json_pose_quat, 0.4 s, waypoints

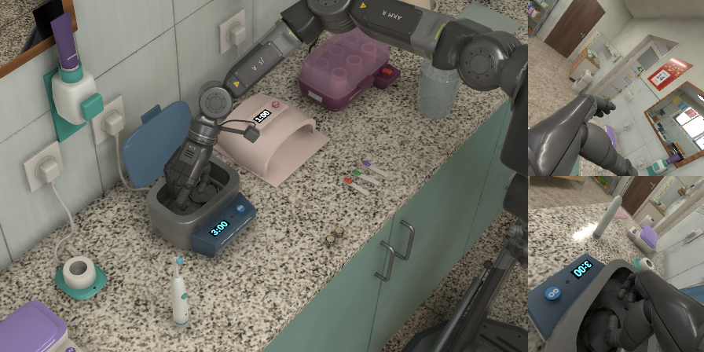R 376 -632 880, 3 0 -100, 99 14 3, 17, tips 17 25 107, 17 69 108, 6 43 74, -10 40 66, -21 39 59. L 418 37 1418, 9 -99 -9, -100 -9 1, 96, tips 15 12 123, 21 -106 124, 4 -106 125, -13 -107 122, -28 -104 102. Camera 1201 231 2270, -52 -42 -74, -65 76 1
{"right": {"position": [0.376, -0.632, 0.880], "rotation": [0.009, 0.657, 0.754, 0.009], "gripper": 0.017, "thumb": [0.017, 0.025, 0.107], "index": [0.017, 0.069, 0.108], "middle": [0.006, 0.043, 0.074], "ring": [-0.010, 0.040, 0.066], "little": [-0.021, 0.039, 0.059]}, "left": {"position": [0.418, 0.037, 1.418], "rotation": [0.456, 0.547, -0.495, 0.498], "gripper": 0.096, "thumb": [0.015, 0.012, 0.123], "index": [0.021, -0.106, 0.124], "middle": [0.004, -0.106, 0.125], "ring": [-0.013, -0.107, 0.122], "little": [-0.028, -0.104, 0.102]}}

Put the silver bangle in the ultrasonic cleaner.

{"right": {"position": [0.376, -0.632, 0.950], "rotation": [0.076, 0.661, 0.746, 0.020], "gripper": 0.052, "thumb": [0.017, -0.002, 0.124], "index": [0.015, 0.095, 0.125]}, "left": {"rotation": [0.456, 0.547, -0.494, 0.499]}}
